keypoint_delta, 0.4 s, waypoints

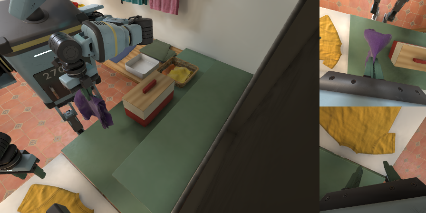R -469 635 179, 1 100 -8, -100 1 -4, 61. L -272 466 428, 0 100 0, 62 0 79, 3. Base. Camera 817, 1 78 63, 100 -1 0

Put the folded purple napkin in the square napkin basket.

R500500500500499501500500501 L533465530506500500494500499 B500500500
